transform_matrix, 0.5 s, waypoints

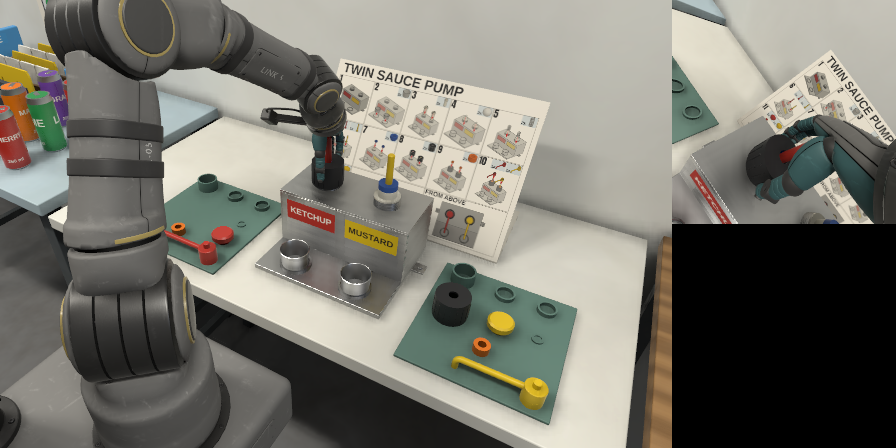R 546 68 154, -2 -1 -100, 98 20 -2, 62, tips 13 2 105, 20 77 105, 5 76 106. Base. Camera -136 -322 616, 70 38 -60, 49 -87 2
matrix: -0.201 0.979 -0.016 0.546 0.980 0.201 -0.008 0.068 -0.005 -0.017 -1.000 0.154; gripper: 0.062; thumb: 0.013 0.002 0.105; index: 0.020 0.077 0.105; middle: 0.005 0.076 0.106
base: 0.000 0.000 0.000

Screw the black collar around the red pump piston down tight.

matrix: -0.974 0.228 -0.002 0.548 0.228 0.974 -0.003 0.069 0.001 -0.004 -1.000 0.159; index: 0.020 0.076 0.105; middle: 0.006 0.076 0.106
